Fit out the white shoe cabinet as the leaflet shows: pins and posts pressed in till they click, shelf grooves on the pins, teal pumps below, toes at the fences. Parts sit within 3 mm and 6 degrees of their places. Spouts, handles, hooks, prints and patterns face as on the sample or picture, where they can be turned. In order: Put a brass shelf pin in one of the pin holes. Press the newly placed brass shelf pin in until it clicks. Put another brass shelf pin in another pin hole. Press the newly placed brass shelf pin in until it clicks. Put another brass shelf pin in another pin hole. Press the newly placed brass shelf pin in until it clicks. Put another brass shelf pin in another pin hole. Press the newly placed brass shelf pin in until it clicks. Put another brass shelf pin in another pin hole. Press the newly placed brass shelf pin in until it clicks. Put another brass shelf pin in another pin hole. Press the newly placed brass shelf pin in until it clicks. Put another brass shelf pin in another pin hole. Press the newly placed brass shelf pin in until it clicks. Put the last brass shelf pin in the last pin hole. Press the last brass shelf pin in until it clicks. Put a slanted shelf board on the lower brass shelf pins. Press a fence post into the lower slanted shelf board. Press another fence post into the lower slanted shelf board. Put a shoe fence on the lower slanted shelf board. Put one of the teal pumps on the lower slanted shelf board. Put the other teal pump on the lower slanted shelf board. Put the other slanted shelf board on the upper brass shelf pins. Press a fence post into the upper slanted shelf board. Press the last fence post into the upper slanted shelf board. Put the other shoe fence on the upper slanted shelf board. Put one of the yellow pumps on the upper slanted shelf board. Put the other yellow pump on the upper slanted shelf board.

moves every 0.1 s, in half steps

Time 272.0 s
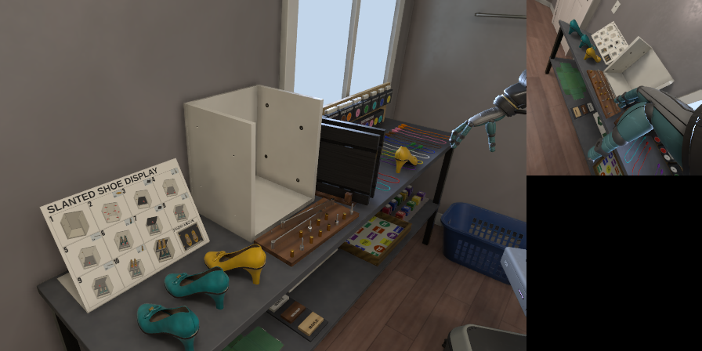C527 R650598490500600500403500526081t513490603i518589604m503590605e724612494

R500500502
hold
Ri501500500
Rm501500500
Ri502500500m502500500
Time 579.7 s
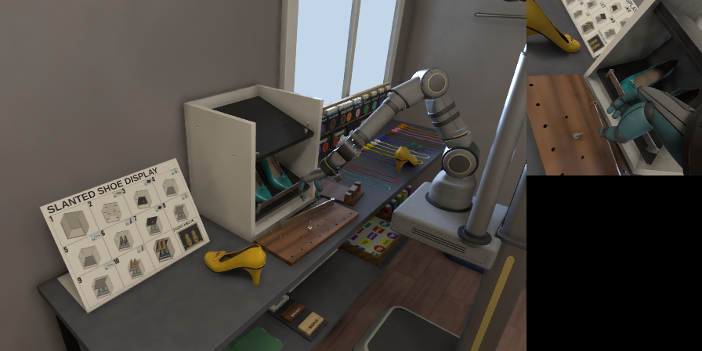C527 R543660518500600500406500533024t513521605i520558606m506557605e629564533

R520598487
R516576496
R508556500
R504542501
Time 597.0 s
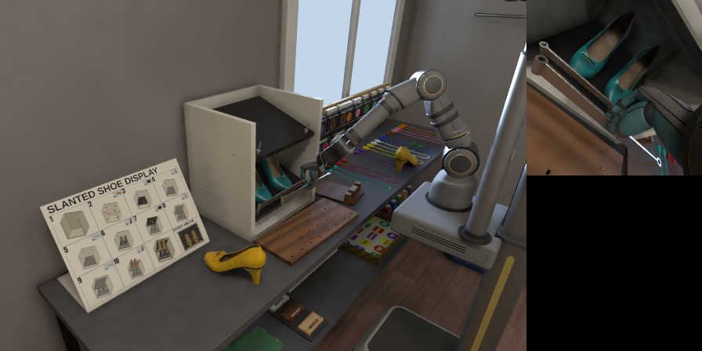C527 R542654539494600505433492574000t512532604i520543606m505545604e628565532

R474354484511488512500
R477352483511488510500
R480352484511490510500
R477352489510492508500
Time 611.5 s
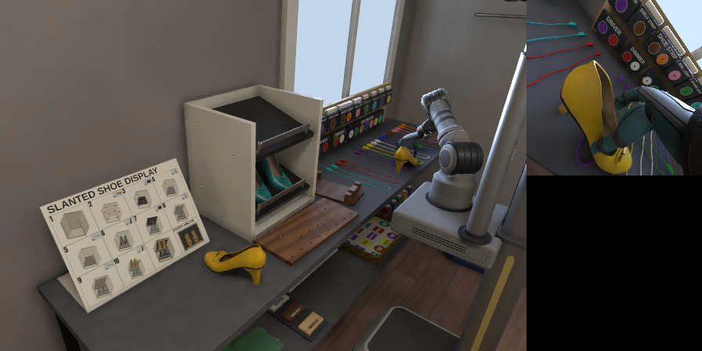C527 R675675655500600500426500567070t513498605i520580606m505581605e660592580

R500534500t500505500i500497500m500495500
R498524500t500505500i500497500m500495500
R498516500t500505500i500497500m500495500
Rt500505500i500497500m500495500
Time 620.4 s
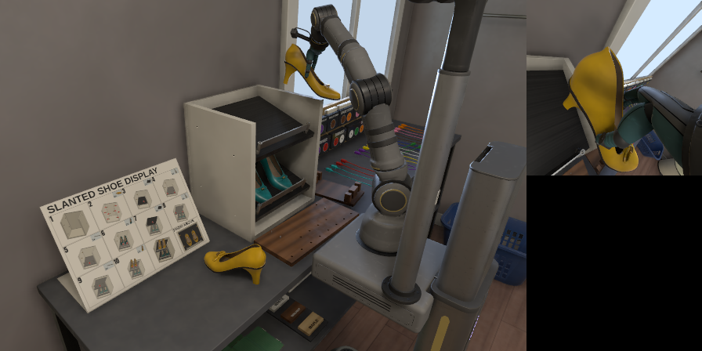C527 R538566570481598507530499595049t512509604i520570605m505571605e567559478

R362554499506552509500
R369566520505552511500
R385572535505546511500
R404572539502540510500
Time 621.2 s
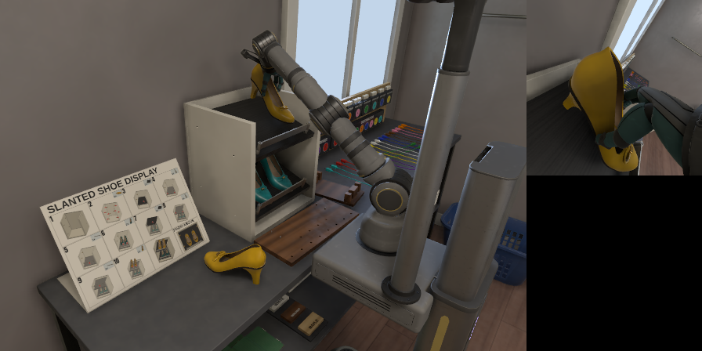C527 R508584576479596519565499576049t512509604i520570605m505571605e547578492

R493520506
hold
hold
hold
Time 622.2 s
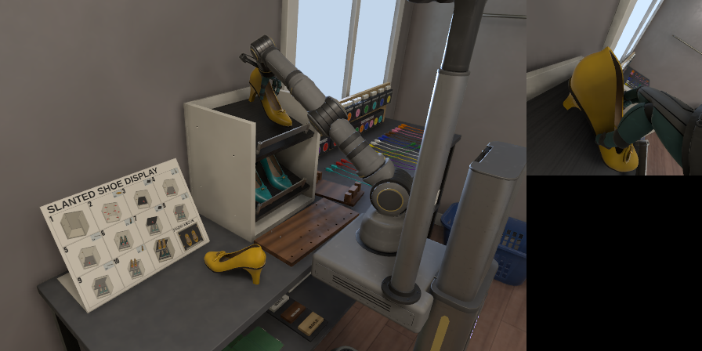C527 R507587577478596519566500576049t512509604i520570605m505571605e546578492

R502498501
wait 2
R500506500
R498514499
R497522497500502498500
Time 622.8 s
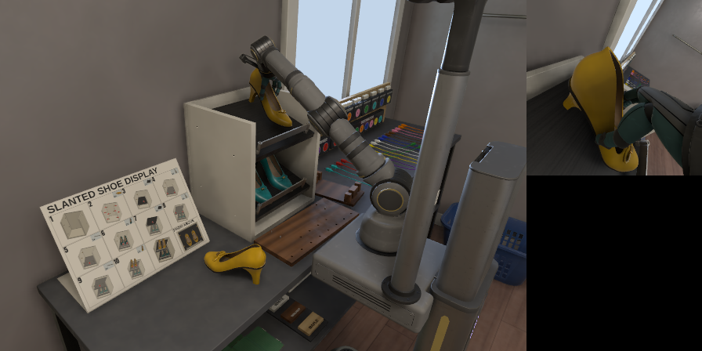C527 R507588577478596519565500576049t512509604i520570605m505571605e546578491

R501528496
R507530494
R512528491
R516522488
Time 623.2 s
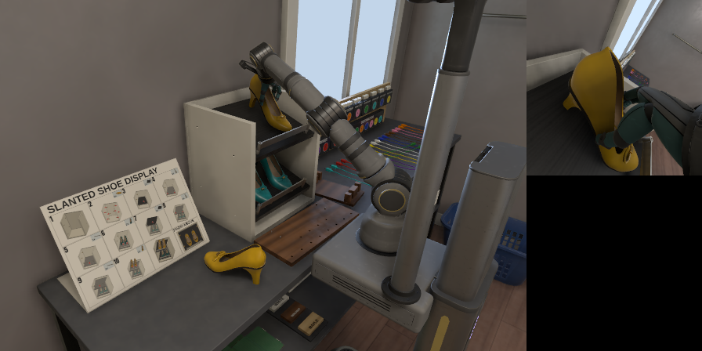C527 R507592576479596519566499575049t512509604i520570605m505571605e545576486

R517518486
R516514488
R512508491
hold
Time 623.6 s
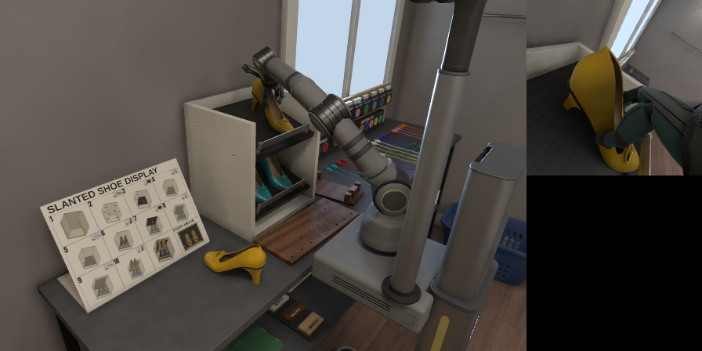C527 R510595574479596519566499575049t512509604i520570605m505571605e546573481

hold
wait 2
R500504502t501519497i500490499m500490498
Rt500506500i500497500m500496500
Rt500499500i500501500m500501500
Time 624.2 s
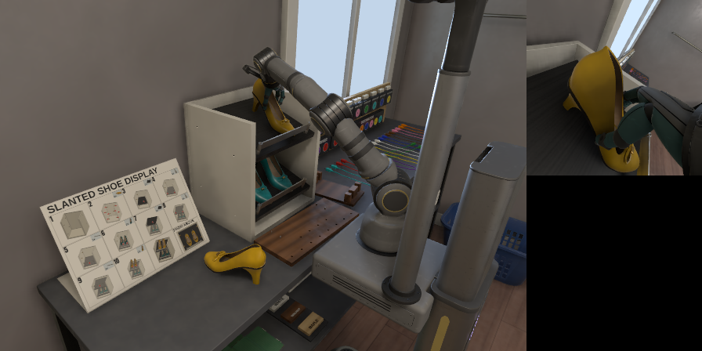C527 R510595573479596519566499575051t512508604i520570605m505571605e546573480

Rt500499500i500502500
Rt500499500i500502500m500502500
Rt500499500i500502500m500502500
Rt501495500i500505500m500505500
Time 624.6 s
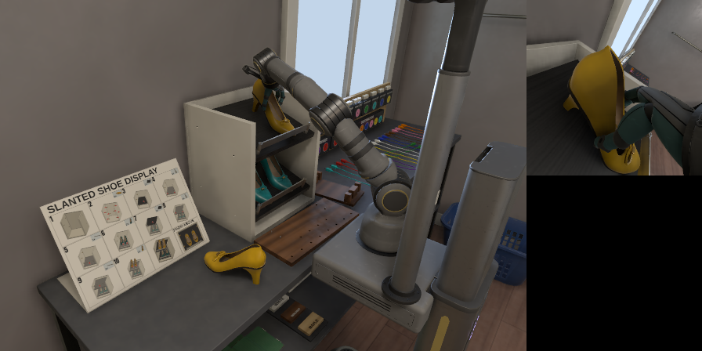C527 R510595574479596519566499575057t512505604i520573605m505575605e546573480

Rt501490500i500510500m500511500
Rt501492500i500508500m500509500
Rt500497500i500503500m500503500
R500498500m500498500
hold
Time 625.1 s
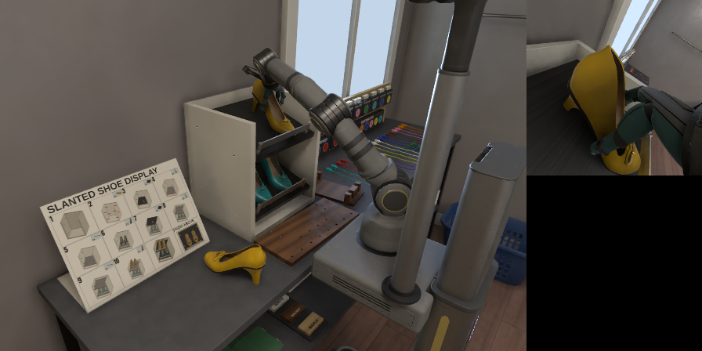C527 R510595574479596519566499575072t513497604i520581605m505582605e546573480

hold
Rt500501500
R502498501
R504490499
R505480497
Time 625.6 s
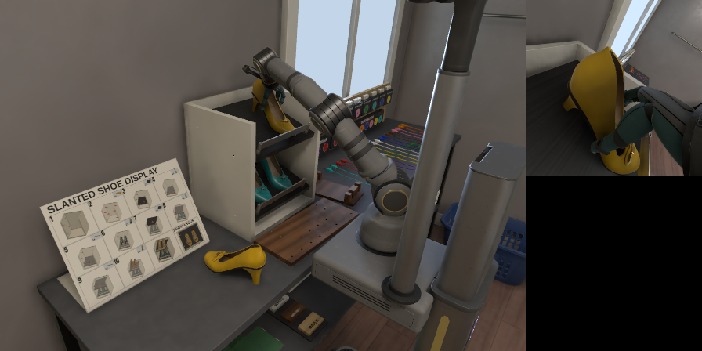C527 R510595573479596519566499575070t513498604i520581605m505581605e546573480

R509466494
R512456491t500497500i500502500m500502500
R515442478500498498500i500503500m500503500
R519438459497498497500
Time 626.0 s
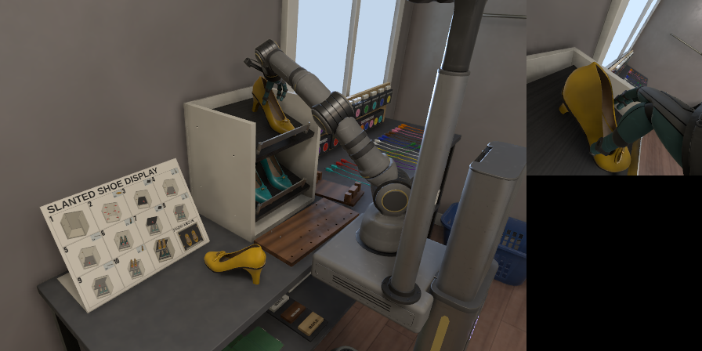C527 R512588571479596519566499575075t513496604i520583605m505583605e547572480

R519460424494496491500
R519494395489496486500e525466414
R516528373486494483500
R513548363485494481500
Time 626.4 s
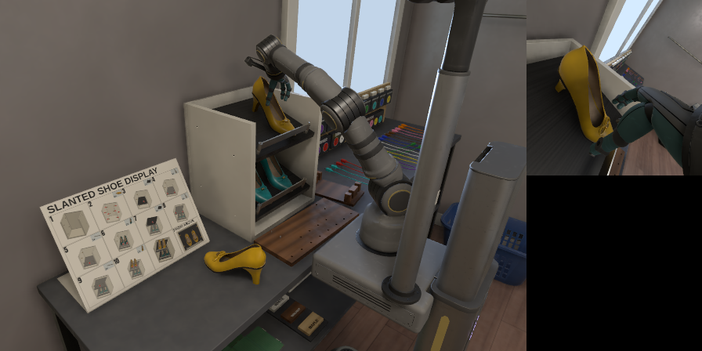C527 R514586555485598514564499577076t513495604i520584605m505584605e551567470

R509558362485494481500
R505564361486496483500
R497566363486496485500
R489568365489498488500
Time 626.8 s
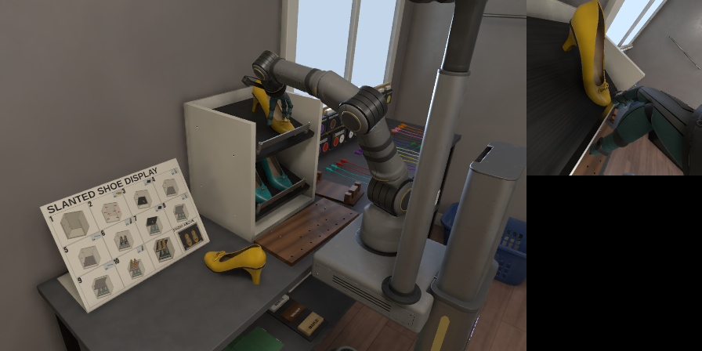C527 R515596534493600507562499579076t513495604i520584605m505584605e559562456

R481572367491498490500
R472576371492498492500
R465582377492498492500
R458588382492498492500
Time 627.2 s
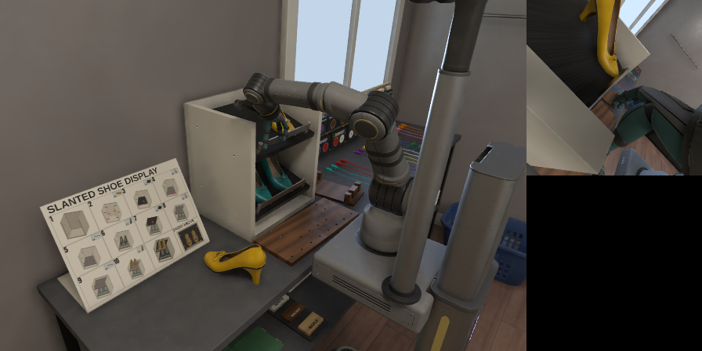C527 R511608513498600503561499579076t513495604i520584605m505584605e563563446

R454594390493496489500
R449598397493496487500
R444602402491496486500
R441604407490496484500
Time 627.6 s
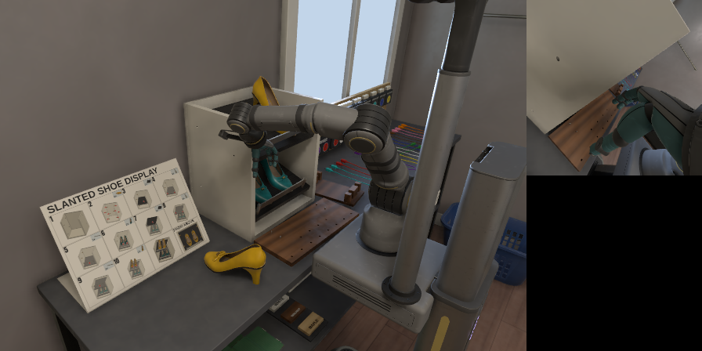C527 R503623497505600500559497581076t513495604i520584605m505584605e558568439

R436606410488496484500
R431606413486496483500
R427604416486496485500
R424602419484496485500
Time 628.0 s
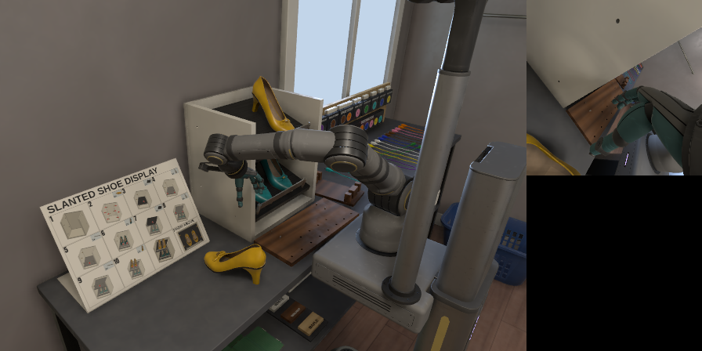C527 R492639483514599494557497582076t513495604i520584605m505584605e547578436

R427594427485496487500
R434586435485498489500
R449572450488498493500
R465558463490500494500
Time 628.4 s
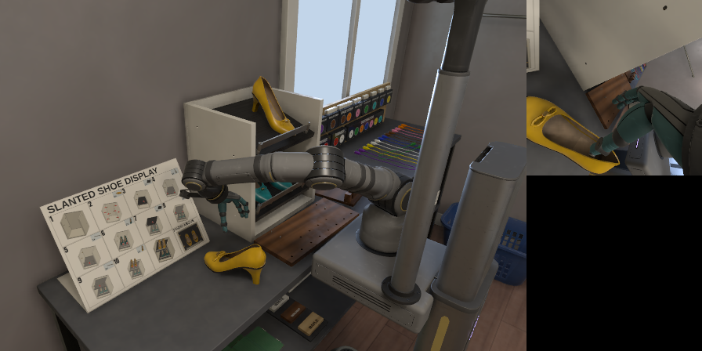C527 R483652472521597488556499583076t513495604i520584605m505584605e537591438

R480546478
R492534485
R498522492
R500512498
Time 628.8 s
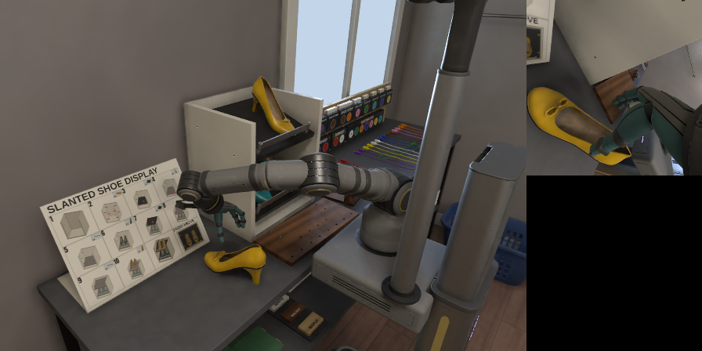C527 R481658469522597486556500583076t513495604i520584605m505584605e534595439

hold
hold
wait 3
R504506501
R506516499
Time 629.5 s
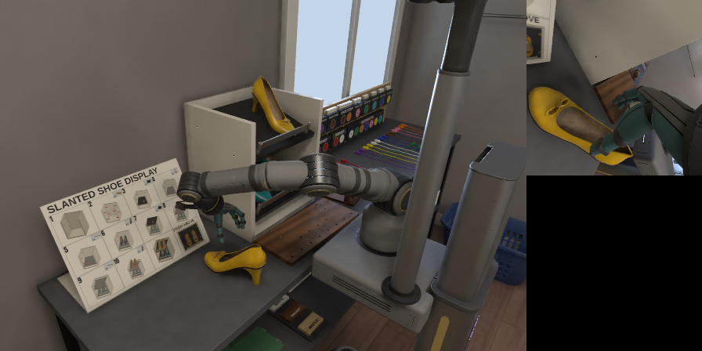C527 R481658470521597486556500583076t513495604i520584605m505584605e534596439

R508528498500498500500
R509540496e501516485
R511554495e500522482
R515566492
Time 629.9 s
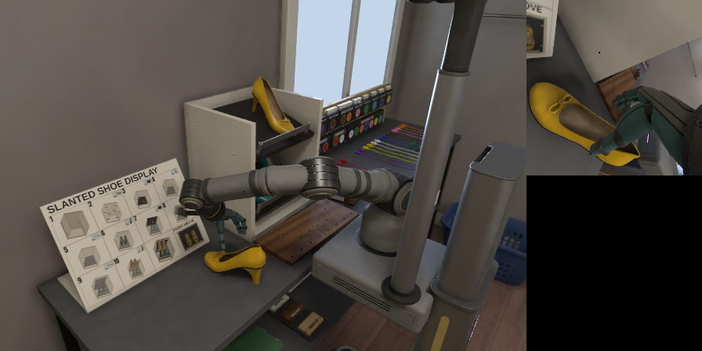C527 R482664469522597486555500583076t513495604i520584605m505584605e534597437

R515568492
R517566492t500503500i500497500m500497500
R513554493t500505500i500495500m500495500
R511544495t500505500i500495500m500495500
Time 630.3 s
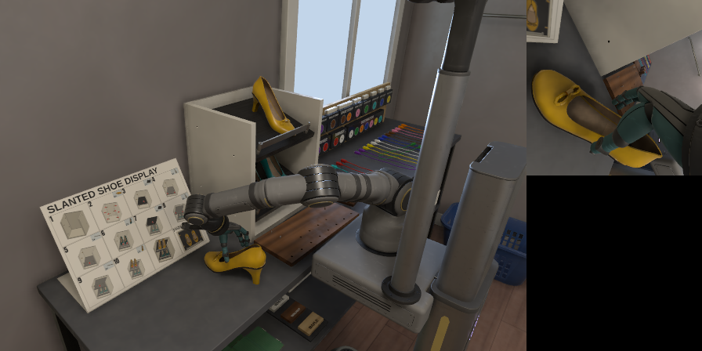C527 R484674467522597486555500583071t513498605i520581605m505581605e534601435

R508532498t500505500i500495500m500495500
R506524499t500505500i500495500m500495500
R504514499t500505500i500495500m500495500
Rt500505500i500495500m500495500
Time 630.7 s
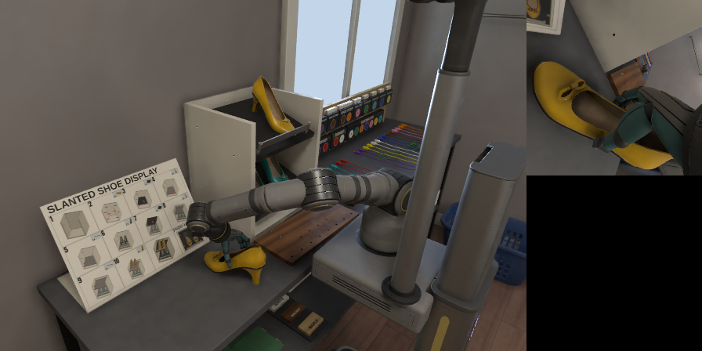C527 R485679467522597486555500583059t513504605i520575605m505575605e534603434

Rt499500500i500501500m500495500
Rt500499500i500501500m500495500
Rt500506500i500496500m500498500
Rt501519499i500490500m500494499
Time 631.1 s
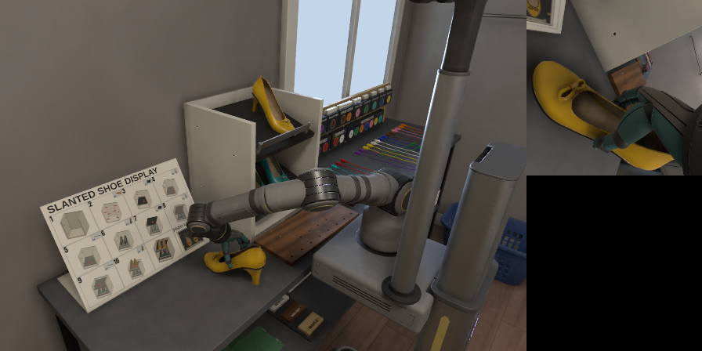C527 R485679467522597486555500583057t513504604i520574605m505572605e534603434

Rt502529497i499486500m500489498
Rt502529495i499486499m500488497
Rt502529495i499484499m500486497
hold
Rt502526495
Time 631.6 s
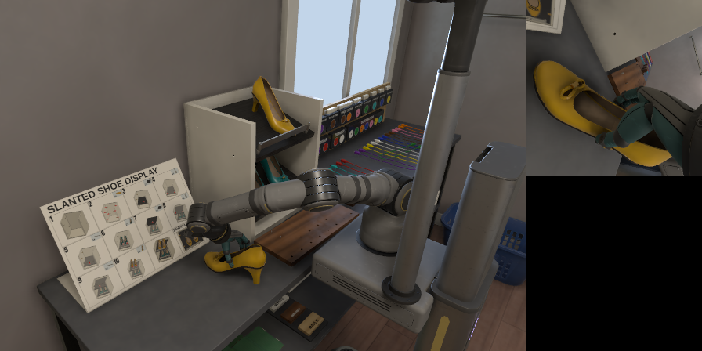C527 R485679467522597486555500583049t512510605i520572605m505570605e534603434

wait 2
R500490502
R500478502
R500462502500498500500
R500448502500496500500
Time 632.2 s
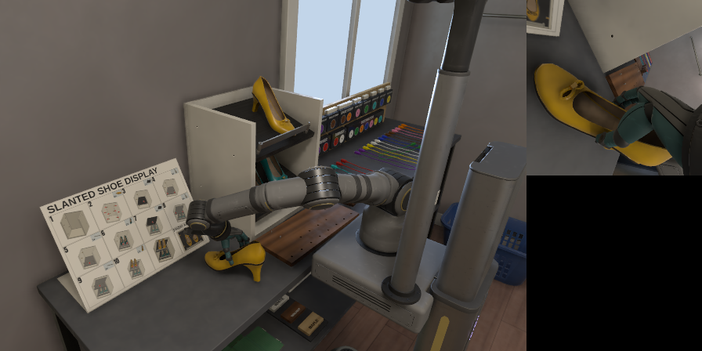C527 R485676467522597486555500584049t513510605i520572605m506570605e534601434

R499424504501488498500
R497400507503478495500
R496376509504468491500
R494360512504458489500t503525495
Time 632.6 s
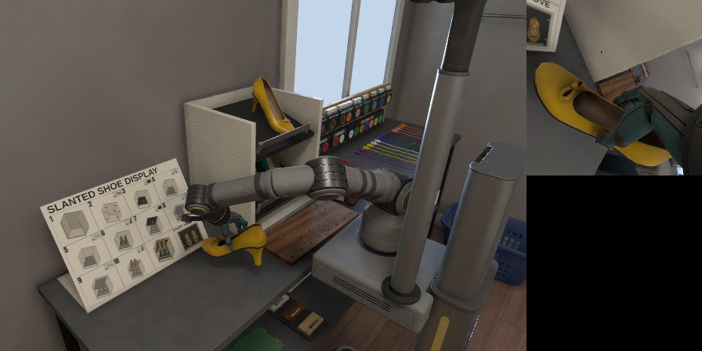C527 R485661467526596490545497589049t513510605i520572605m506570605e537595433

R493350514506452488500
R493348514506450488500e538446497
R493350516506448488500
R493354516505448487500
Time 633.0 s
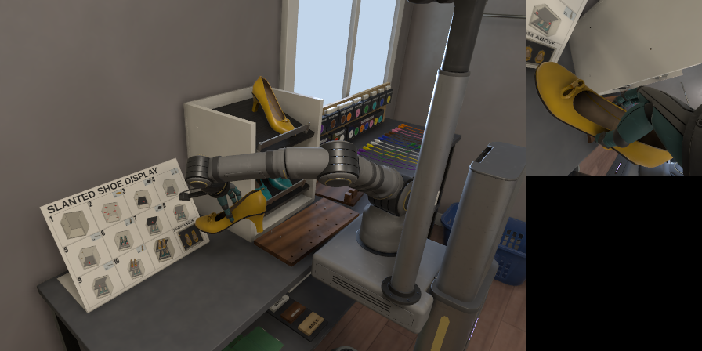C527 R484638470533595501519493598049t514509605i520572605m506570605e543586433

R494356518503446487500
R494356520503446487500
R495358524503446487500
R498358527504448489500
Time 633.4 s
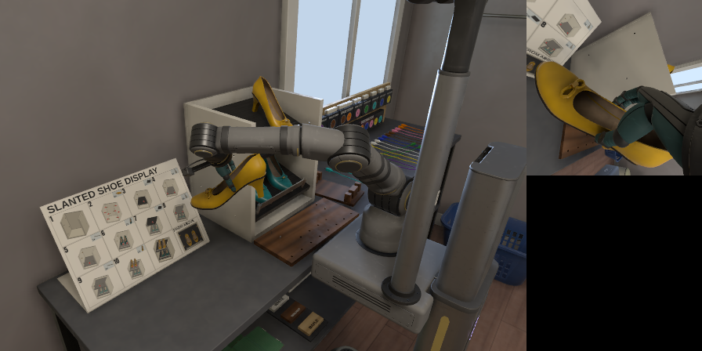C527 R483616473537592512489491599049t514509605i520572605m506570605e549578435

R499360529502448489500
R499362533502448489500
R500364537500446490500
R502366545500446490500
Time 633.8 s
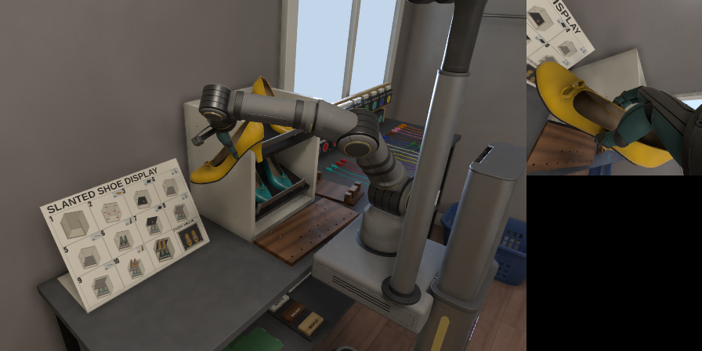C527 R483595478537590523462492592049t514509605i520572605m506570605e554571440

R506370554498446492500
R511372565499446494500
R515380581497446495500
R518386596497446497500
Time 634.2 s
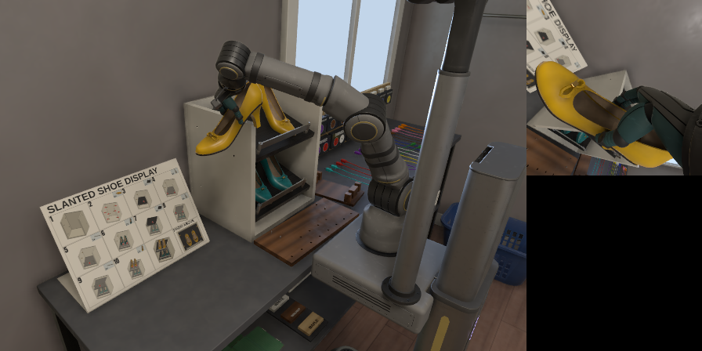C527 R484575488532589532437495577049t514509605i520572605m506570605e559565448

R522402614498446499500
R526416628497446503500
R528432637497446505500
R526448640499446504500
